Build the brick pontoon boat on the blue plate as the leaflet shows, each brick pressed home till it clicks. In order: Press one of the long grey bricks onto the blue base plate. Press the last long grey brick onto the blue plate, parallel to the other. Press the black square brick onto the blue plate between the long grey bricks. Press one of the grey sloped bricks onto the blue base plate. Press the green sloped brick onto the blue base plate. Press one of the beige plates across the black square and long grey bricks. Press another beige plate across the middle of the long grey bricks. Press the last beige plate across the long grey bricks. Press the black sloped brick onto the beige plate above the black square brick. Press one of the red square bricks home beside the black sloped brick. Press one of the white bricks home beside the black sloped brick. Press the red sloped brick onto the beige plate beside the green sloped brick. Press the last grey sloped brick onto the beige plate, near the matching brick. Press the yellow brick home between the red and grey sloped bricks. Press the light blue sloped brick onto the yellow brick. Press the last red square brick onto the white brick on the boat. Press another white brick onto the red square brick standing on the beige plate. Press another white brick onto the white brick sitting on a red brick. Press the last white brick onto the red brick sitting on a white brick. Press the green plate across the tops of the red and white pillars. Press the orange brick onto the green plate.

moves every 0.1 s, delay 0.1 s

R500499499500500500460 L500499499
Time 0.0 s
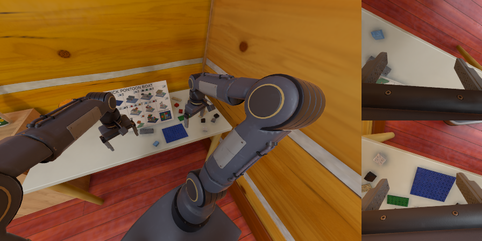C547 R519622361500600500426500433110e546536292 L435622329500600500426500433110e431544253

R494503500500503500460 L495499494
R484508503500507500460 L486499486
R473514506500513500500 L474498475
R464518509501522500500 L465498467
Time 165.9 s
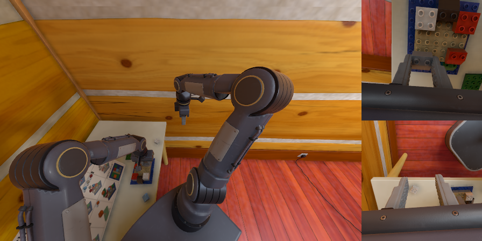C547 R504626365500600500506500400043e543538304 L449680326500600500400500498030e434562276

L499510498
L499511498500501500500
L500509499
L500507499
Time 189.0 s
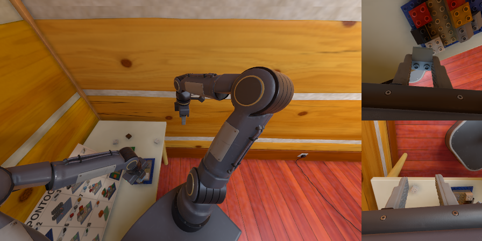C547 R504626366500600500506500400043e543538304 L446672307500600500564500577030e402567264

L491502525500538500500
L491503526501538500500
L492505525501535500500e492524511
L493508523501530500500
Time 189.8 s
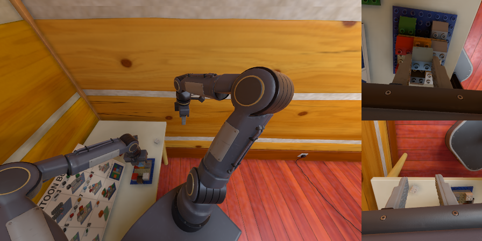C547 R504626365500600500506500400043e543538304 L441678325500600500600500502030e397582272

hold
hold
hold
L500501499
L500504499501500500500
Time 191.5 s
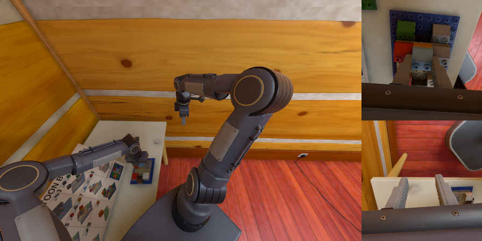C547 R504626366500600500506500400043e543538304 L441682326500600500600500501030e397584273

hold
L500500499
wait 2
L500500499500500500513
L500499499
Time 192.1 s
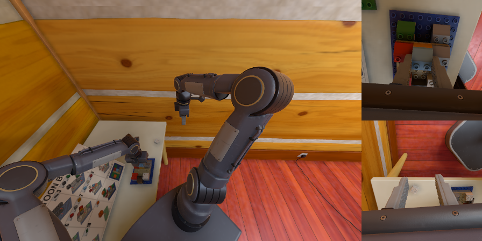C547 R504626365500600500506500400043e543538304 L441682325500600500600500501030e398584273

hold
hold
hold
hold
hold
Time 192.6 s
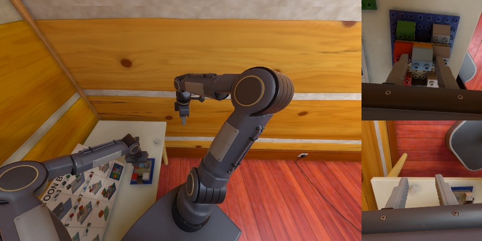C547 R504626365500600500506500400043e543538304 L441682325500600500600500501043e398584273

hold
L500488499501500500508
L498477500501499500500
L488476505500495500500
L477483511499489500500
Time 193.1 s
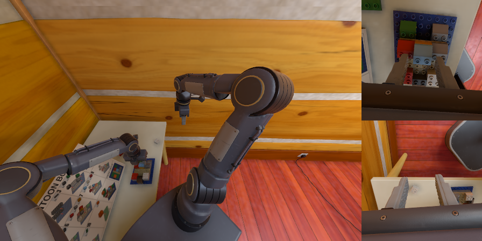C547 R504626365500600500506500400043e543538304 L438674327500600501600500505043e397580270

L465492519500481500500
L456500524500475500500e491512499
L452507525500471500500
L450510526500468500500
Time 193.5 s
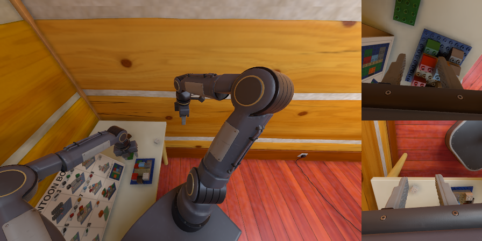C547 R504626365500600500506500400043e543538304 L421674337500600500592500539051e394584270

L451511526500468500500
L454513526501469500500
L459516523501470501500
L465518519500473501500
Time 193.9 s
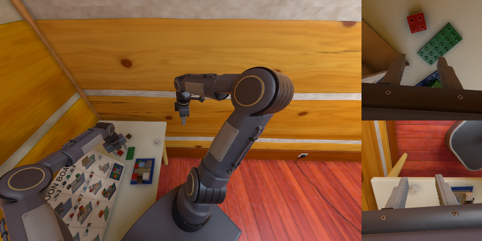C547 R504626365500600500506500400043e543538304 L401680349500600500563500577051e395594275

L477518512500481500500
L488516506501488500500
L495510501
hold
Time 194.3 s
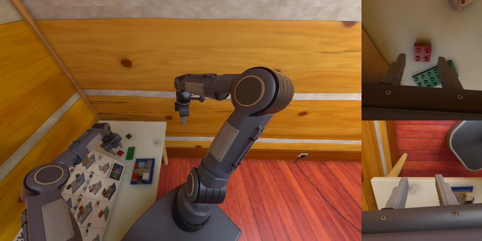C547 R504626365500600500506500400043e543538303 L394687352501600500547500589051e397601278

L500499499500500501500
hold
hold
L501508499
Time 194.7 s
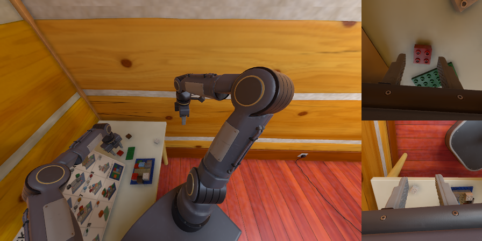C547 R504626365500600500506500400043e543538304 L394687352500600500546501589051e397602279

L502516499
L501518498500499500500
L501514499
L500507499
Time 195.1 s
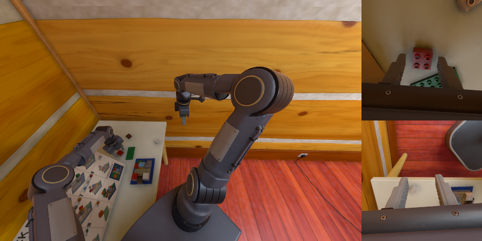C547 R504626365500600500506500400043e543538304 L394693352500600499546501589051e397605279

hold
hold
L500499499501500500460
L500499499501500500460
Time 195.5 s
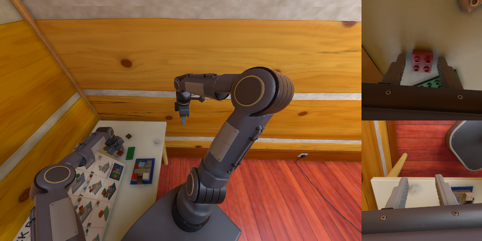C547 R504626365500600500506500400043e543538304 L394695352500600500546500589051e397606280

L500500499500500500460
hold
hold
L500499498500500500463
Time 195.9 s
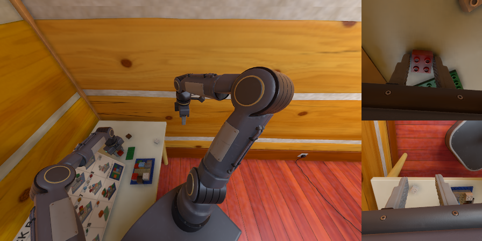C547 R504626365500600500506500400043e543538304 L394695352500600500546500589031e397606280

hold
hold
L500499499
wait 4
L502486498500498500500
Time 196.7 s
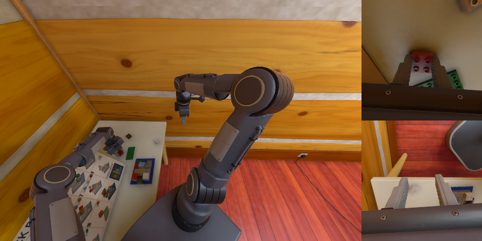C547 R504626365500600500506500400043e543538304 L394695352500600500546500589030e397606280

L504473496500496500500
L512467489500488500500e494473489
L521468482500479499500
L528473477500470499500
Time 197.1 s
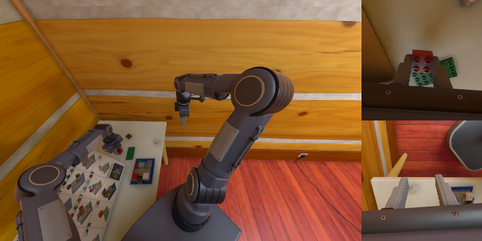C547 R504626365500600500506500400043e543538304 L398684349500600500533500594030e396599277

L533480474500464500500
L536486473500461500500
L537488472500459500500
L536490471499460499500
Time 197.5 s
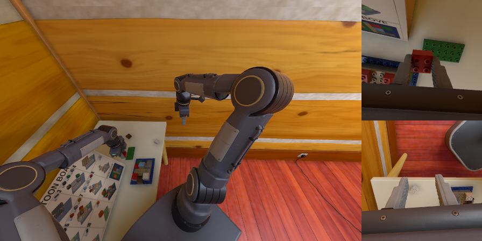C547 R504626365500600500506500400043e543538304 L413676338500600500480499598030e397582271

L536491472500460499500
L536492472500460500500
L537492471500460500500
L537492471499460499500e523476494
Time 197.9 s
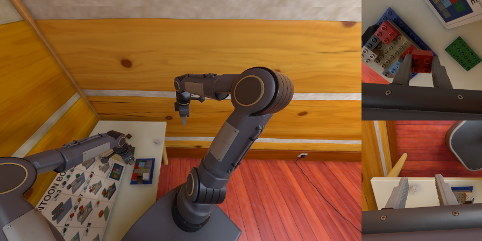C547 R504626365500600500506500400043e543538304 L430672325499600501423499564030e408565267

L536494472499460499500e524479494
L534498473500462500500e527481496
L532502474500466500500
L523507481500475500500
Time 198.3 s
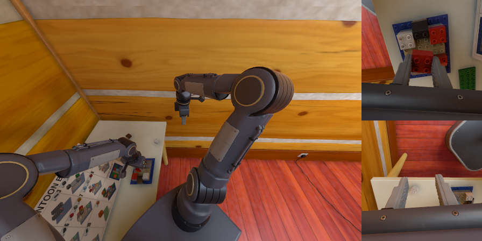C547 R504626365500600500506500400043e543538304 L445671313500600500401500513030e419556265

L512511489500485500500
L505509495500493499500
L502504498
L500500498500500500500
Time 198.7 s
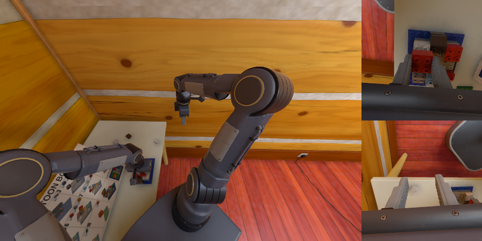C547 R504626365500600500506500400043e543538304 L449675311500600500400500499030e423556267

hold
L500499499
hold
L500500499
L500505499
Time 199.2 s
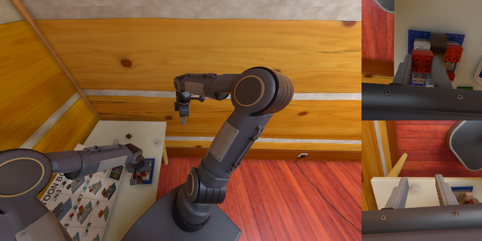C547 R504626365500600500506500400043e543538304 L449675310500600500400500499030e423556267

L500510500
L500511500
L500510499
L500507499
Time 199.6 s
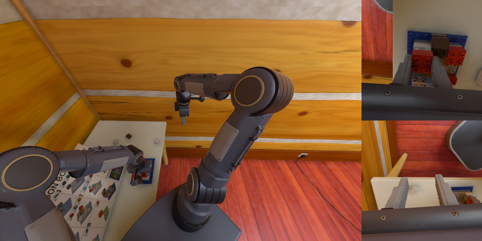C547 R504626365500600500506500400043e543538304 L449679311500600500400500499030e424558269

L500505499
L500504499
L500504499
L500505499
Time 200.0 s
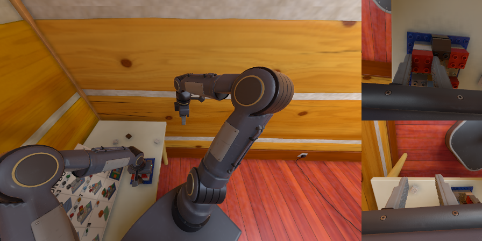C547 R504626365500600500506500400043e543538304 L449681311500600500400500499030e424559271

L500508499
L500510499
L500510499
hold
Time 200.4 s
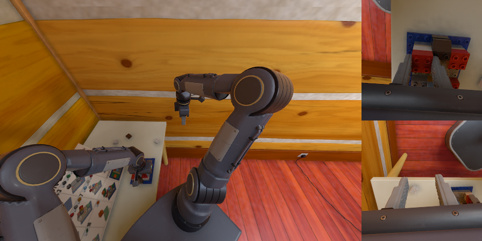C547 R504626366500600500506500400043e543538305 L449682311500600500400500499030e424560272

hold
L500506499
L500501498
hold
hold
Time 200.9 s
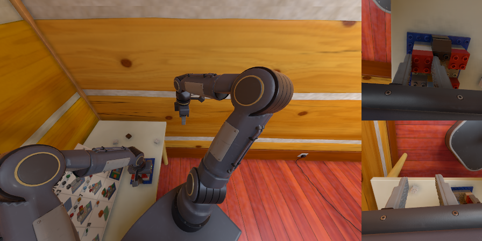C547 R504626366500600500506500400043e543538304 L449682311500600500400500499030e425560271

L500500499
hold
L500500499500500500513
hold
L500499499
hold
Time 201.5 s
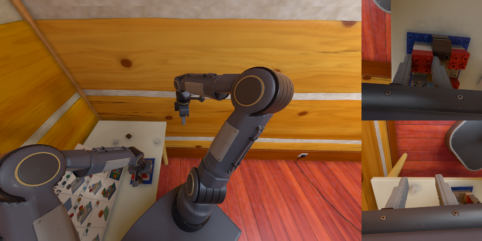C547 R504626366500600500506500400043e543538304 L449682311500600500400500499031e425560271

hold
hold
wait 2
L500487499500500500508
L498475500
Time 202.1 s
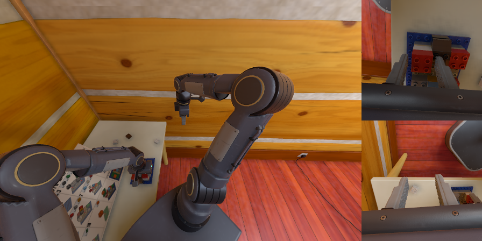C547 R504626365500600500506500400043e543538304 L449681311500600499400500499043e425560271

L489472506501499500500
L477473515502498500500
L464477523503497500500
L453481531504497500500
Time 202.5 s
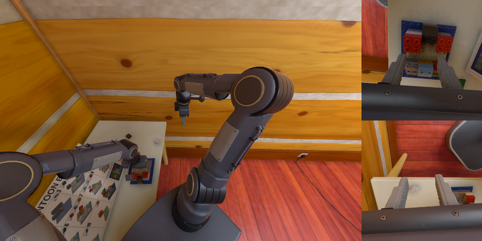C547 R504626366500600500506500400043e543538304 L439668317500600502400500496051e418555264

L449485534505496500500
L448488535505495500500
L448489534506495501500
L449489533506495501500
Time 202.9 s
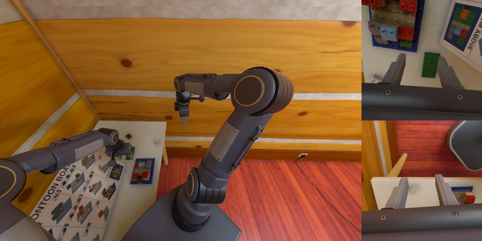C547 R504626365500600500506500400043e543538304 L417663333500600509401501490051e409560263

L448488534505495501500
L448488535505495501500
L450490534506496502500
L450491533506495502500
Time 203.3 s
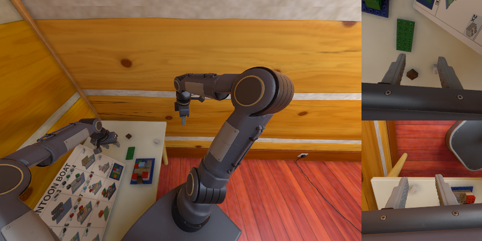C547 R504626365500600500506500400043e543538304 L397658347498599516401501483051e405566266

L456496529505495501500
L463502525505496501500
L475509516504497502500
L486512509
